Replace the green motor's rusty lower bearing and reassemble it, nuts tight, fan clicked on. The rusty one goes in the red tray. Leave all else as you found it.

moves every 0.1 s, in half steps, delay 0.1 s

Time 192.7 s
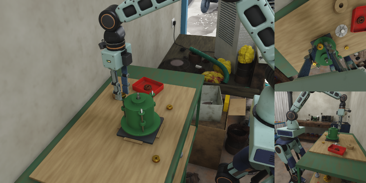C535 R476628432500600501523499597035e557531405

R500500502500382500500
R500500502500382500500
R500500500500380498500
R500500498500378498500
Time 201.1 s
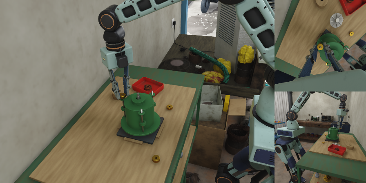C535 R476628432500600500599500516026e555532400

R502500498500620500500
R502500498500618500500
R502500498500620500500
R502502498500618500500
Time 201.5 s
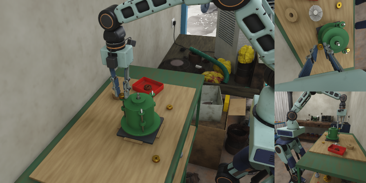C535 R476628432499600500582501442026e553533395

R502502498500622500500
R500502498500620500500
R500502500500610498500
R500502500500570498500
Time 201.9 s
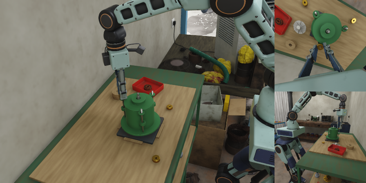C535 R476628432500600501501501400026e551536389

hold
hold
R500502500500500500500
hold
R500502500500492500510
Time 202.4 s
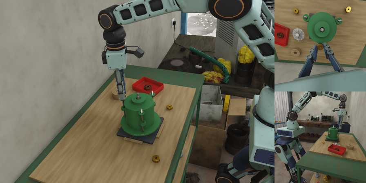C535 R476628432500600501496501400026e551536388

R500502500500450500509
R500502500500404500500
R500498500500382500500e510488521
R500498500500380500500
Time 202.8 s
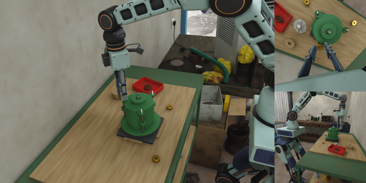C535 R476629432500600501552501415035e552534392

R500498500500382500500
R500500500500380500500
R500498500500382500500
R500500500500380500500
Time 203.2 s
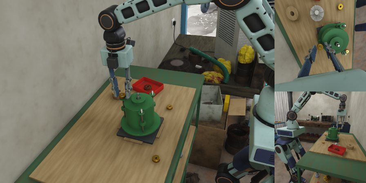C535 R476628432500600501600500499035e554532398

R500500500498382500500
R500500500498380500500
R500500500500380500500
R500500500500380500500
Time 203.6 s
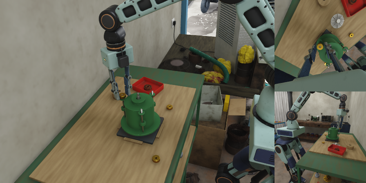C535 R476629432499600501571500571035e556531404

R500498500500382500500
R500498500500382500500
R500500500500382500500
R500502500500384500500
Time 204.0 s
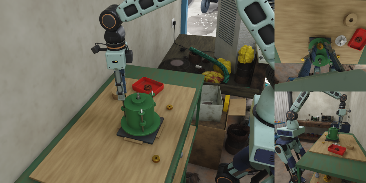C535 R476628432499600500489499599035e558530409

R500500500502382498500
R500500500502382498500e503502514
R500500500500382500500
R500500500500378500500
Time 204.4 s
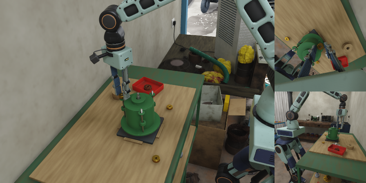C535 R476629432500600501416499554035e558530413

R500500500500378500500
R500500498500382498500
R500500500500380498500
R500500500500396500478
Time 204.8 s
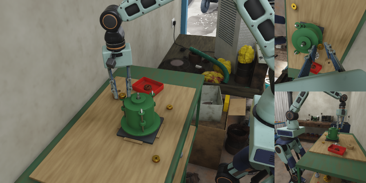C535 R476628432500600501405500468035e559531418

R500500500500480500500
R500500500500570500500
R500500500500612500500
R500500500500620502500
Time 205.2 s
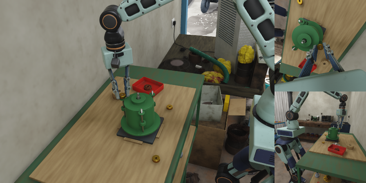C535 R476629432500600501400500506024e559531417

R502500500500618502500
R502500502500620502500
R502500502500620500500
R502500500500620500500e494500470
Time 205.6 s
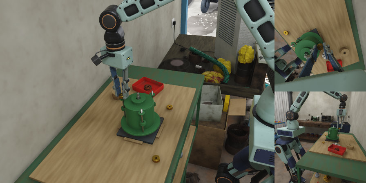C535 R476629432500600501443499582024e558530412

R504500500500618500500
R504500500500620500500
R504500500500620500500
R504500500500618500500
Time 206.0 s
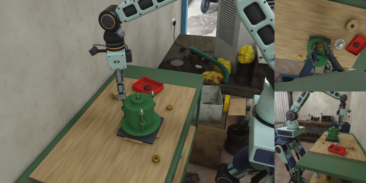C535 R476629432499600501518499598024e557531407

R504500500500618500500
R504500498500620500500
R504502498500620500500
R504502498500618500500
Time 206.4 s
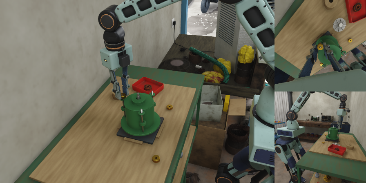C535 R476629432500600501588500548024e555531402

R502502498500620500500e492506468
R502502498500620500500
R502502498500620500500
R502502498500620500500
